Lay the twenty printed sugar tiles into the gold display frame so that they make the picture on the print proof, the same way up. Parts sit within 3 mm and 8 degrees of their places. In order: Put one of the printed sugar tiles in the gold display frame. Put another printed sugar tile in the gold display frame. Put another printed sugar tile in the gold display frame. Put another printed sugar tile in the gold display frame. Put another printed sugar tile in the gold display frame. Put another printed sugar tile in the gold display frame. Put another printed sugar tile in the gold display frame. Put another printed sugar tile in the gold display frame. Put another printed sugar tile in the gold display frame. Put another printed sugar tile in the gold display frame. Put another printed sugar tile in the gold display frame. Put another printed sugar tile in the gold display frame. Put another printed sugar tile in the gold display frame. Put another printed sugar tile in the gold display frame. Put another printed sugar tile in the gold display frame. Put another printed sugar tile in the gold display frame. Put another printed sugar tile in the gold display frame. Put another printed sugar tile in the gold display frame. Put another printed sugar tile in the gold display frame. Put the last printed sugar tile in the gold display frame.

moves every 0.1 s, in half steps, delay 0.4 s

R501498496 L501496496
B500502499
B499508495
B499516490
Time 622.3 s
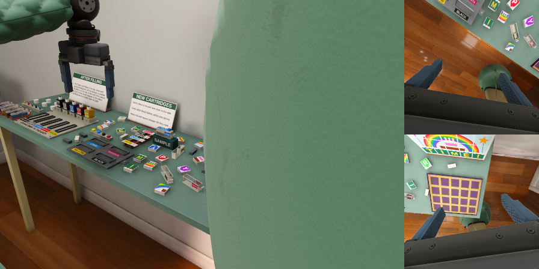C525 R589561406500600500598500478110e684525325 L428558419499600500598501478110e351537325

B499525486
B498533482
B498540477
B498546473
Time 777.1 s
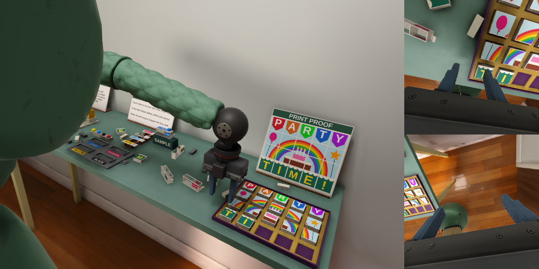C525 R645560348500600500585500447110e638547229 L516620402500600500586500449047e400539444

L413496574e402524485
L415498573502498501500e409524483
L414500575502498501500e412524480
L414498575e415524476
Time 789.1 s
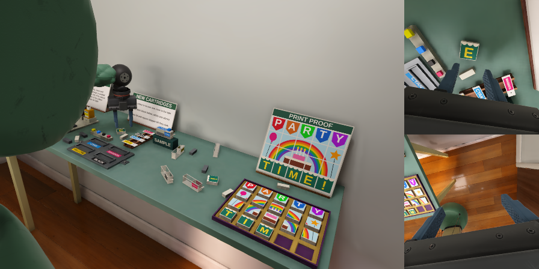C525 R645560348500600500585500447110e638548229 L421621511501600500593500536047e328556425

hold
hold
hold
L501498496
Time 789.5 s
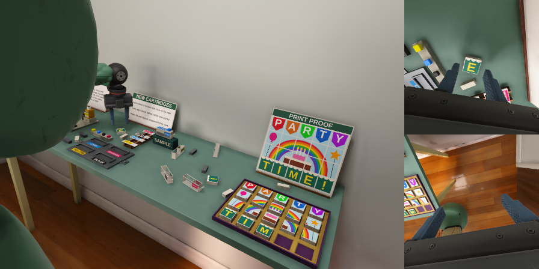C525 R645560348500600500585500447110e638548229 L417621515500600500591500541047e328557425

L503498497
hold
hold
hold
L499520497500502500500
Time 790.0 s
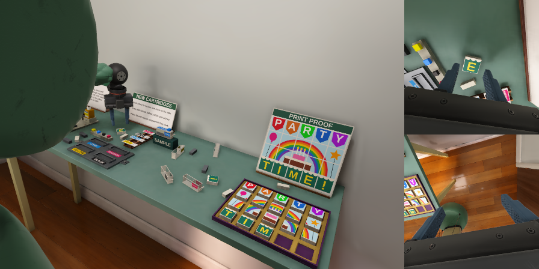C525 R645560348500600500585500447110e638548229 L417621515500600500591500541047e328557425

L499542497500504500500
L501546498
L501528498500502500484
L501508498500500500500
hold
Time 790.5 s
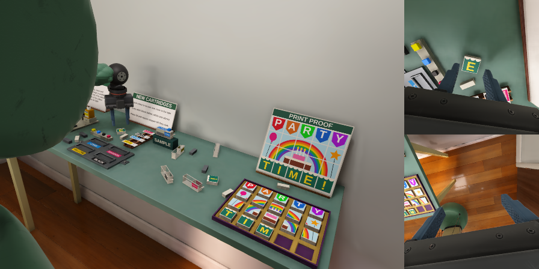C525 R645560348500600500585500447110e638548229 L418622515500600500591500540047e328557425

hold
hold
L499496497500500500496
hold
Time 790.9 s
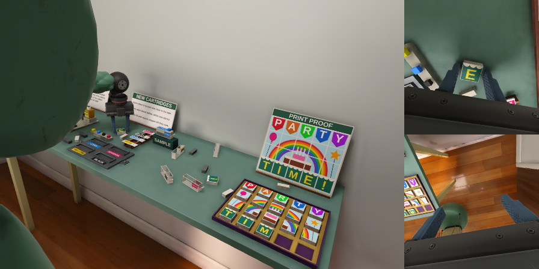C525 R645561348500600500585500447110e638548229 L418630515500600500592500539036e329560425

L499492497
L501484498
L501462498e513486506
L504446495e511478504
L520448477500504500500
L539466458500510500500
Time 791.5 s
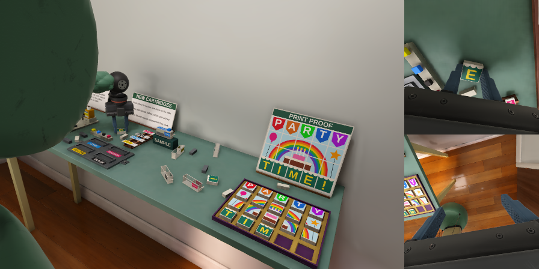C525 R645560348500600500585500447110e638548229 L418629515500600500592500539035e329560425

L558484437500514500500
L572490422500514500500
L580494415500514500500e525488514
L581494413498516499500e529484516
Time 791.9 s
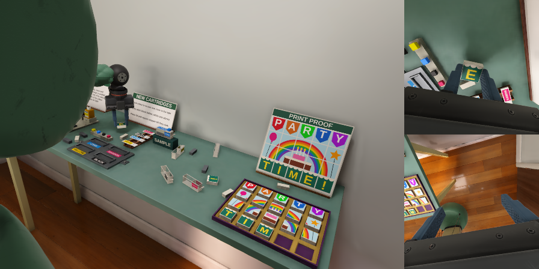C525 R645560348500600500585500447110e638548229 L419621514500600500592500538035e329557425

L581494413498516499500e536488520
L581492413500516500500e537490521
L583492414500516500500e541484522
L580494415498514499500e545482523
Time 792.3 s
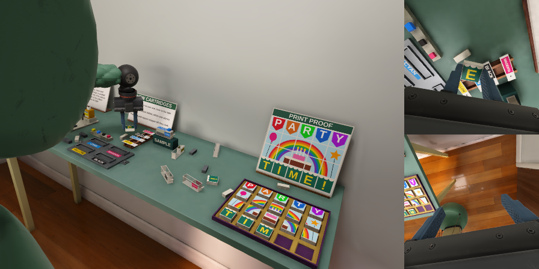C525 R645560348500600500585500447110e638548229 L433619500500600501596500529035e330556426

L580496415498514499500e552488528
L580496415498516499500e556484527
L578496416500516500500
L580494415501516498500
